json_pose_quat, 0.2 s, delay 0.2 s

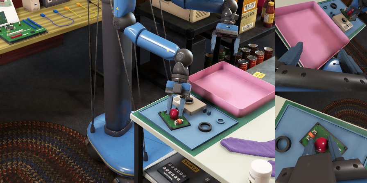R 403 -379 43, 15 -58 -80, -97 -26 1, 37. L 431 60 133, 25 -74 -62, -91 -41 13, 94. Base. Camera 1014 -1709 1093, -42 72 -55, 86 51 0
{"right": {"position": [0.403, -0.379, 0.043], "rotation": [0.196, 0.753, -0.577, 0.251], "gripper": 0.037}, "left": {"position": [0.431, 0.060, 0.133], "rotation": [0.282, 0.771, -0.467, 0.330], "gripper": 0.094}, "base": [0.000, 0.000, 0.000]}

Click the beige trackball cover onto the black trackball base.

{"right": {"position": [0.403, -0.378, 0.048], "gripper": 0.048}, "left": {"rotation": [0.281, 0.771, -0.467, 0.330]}}
